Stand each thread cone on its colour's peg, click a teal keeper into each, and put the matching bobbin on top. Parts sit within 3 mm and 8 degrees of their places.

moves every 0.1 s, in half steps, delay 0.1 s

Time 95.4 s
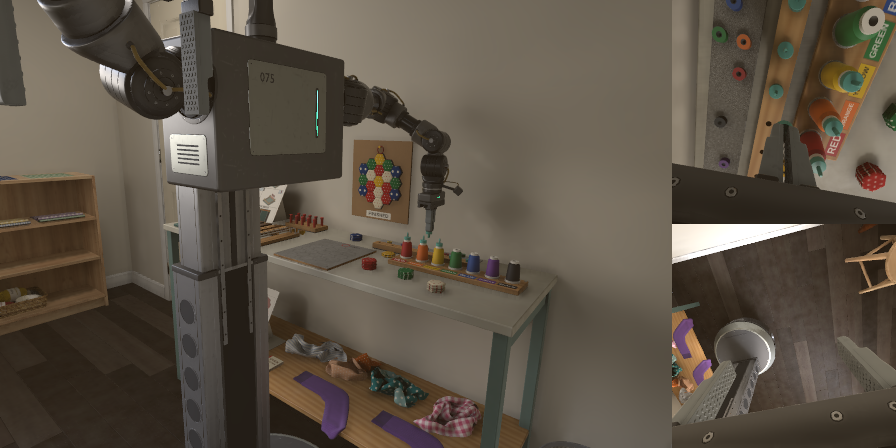C513 R461497323500600500438500422110e405418350 L582580584500600500438500422004e536476610

L550494388
L549492391
L543492404
L535494423
L520498456
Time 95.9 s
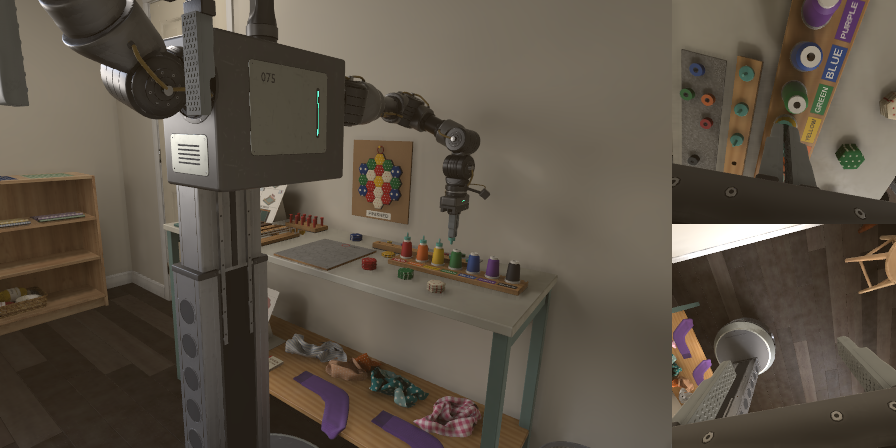C513 R462497322500600500438500422110e405418350 L594578559500600500438500422004e557480600

hold
L500500500
hold
hold
hold
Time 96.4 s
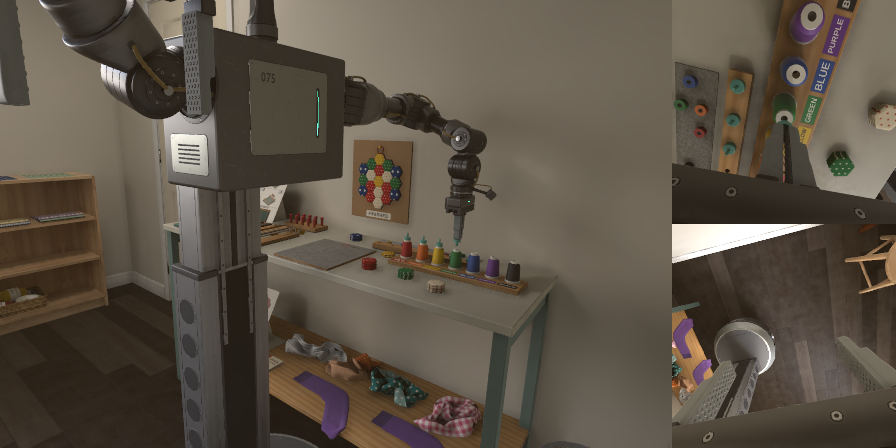C513 R462497323500600500438500422110e406418350 L595578556500600500438500422004e561482597

L502510499
L504520498
L504526498
L502524499
L500516500
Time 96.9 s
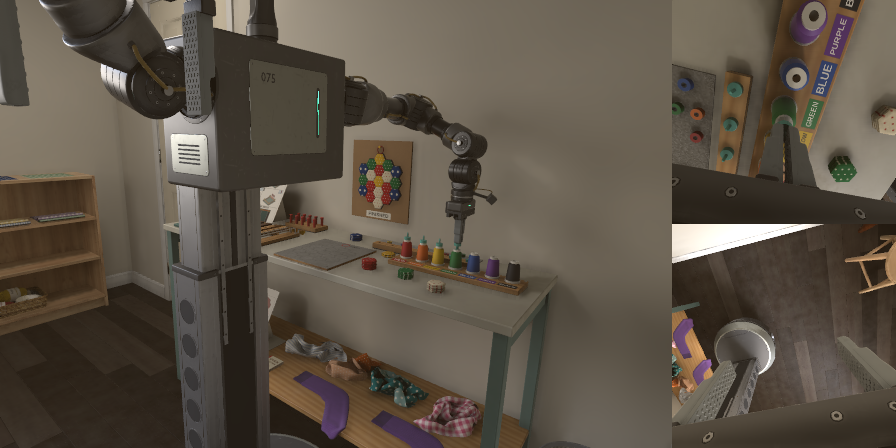C513 R462497323500600500438500422110e405418350 L596582555500600500438500422004e563482596

hold
hold
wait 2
L500508500
L500518500
L499526498
